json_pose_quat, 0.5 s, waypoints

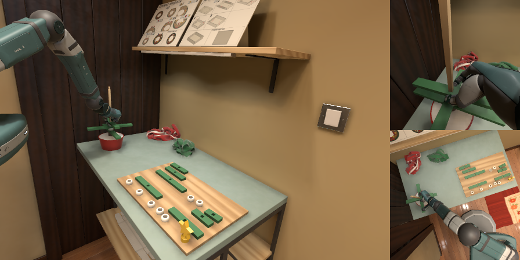R 397 598 159, -19 63 -76, 96 28 -1, 14, tips 15 26 125, 15 66 126, 7 45 63. Base. Camera 413 -659 520, 35 88 -30, 93 -35 8
{"arm": {"position": [0.397, 0.598, 0.159], "rotation": [0.283, -0.565, -0.748, -0.204], "gripper": 0.014, "thumb": [0.015, 0.026, 0.125], "index": [0.015, 0.066, 0.126], "middle": [0.007, 0.045, 0.063]}, "base": [0.000, 0.000, 0.000]}

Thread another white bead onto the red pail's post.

{"arm": {"gripper": 0.021, "thumb": [0.015, 0.022, 0.125], "index": [0.015, 0.073, 0.126], "middle": [0.006, 0.044, 0.073]}}
